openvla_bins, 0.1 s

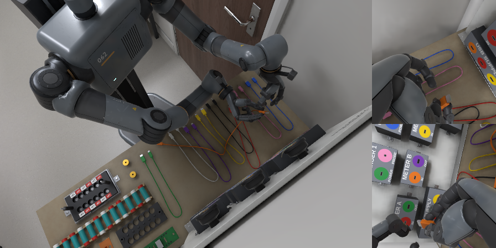R 274 -44 824, 94 13 -32, -10 99 11, 3, tips 16 35 123, 24 55 125, 6 53 126, -14 43 56. L 291 -68 803, -24 82 51, -74 19 -65, 15, tips 18 -24 107, 26 -68 109, 6 -44 75, -13 -40 67. Base. Camera 911, -8 -33 -94

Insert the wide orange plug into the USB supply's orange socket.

128 128 128 128 128 128 0 128 128 128 128 128 128 128 128 128 128 128 128 129 125 129 127 132 127 41 128 128 128 128 128 128 128 128 128 128 128 128 128 128 128
